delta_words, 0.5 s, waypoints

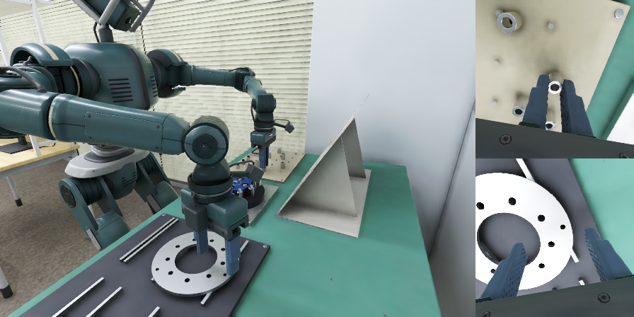R -46 310 352, 0 100 0, 74 0 -68, 65. L 81 334 831, -1 100 0, -46 0 -89, 15. Base. Camera 363, -1 35 94, 100 3 0

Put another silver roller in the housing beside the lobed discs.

L left 7 up 50 near 14 close 7 B500500500
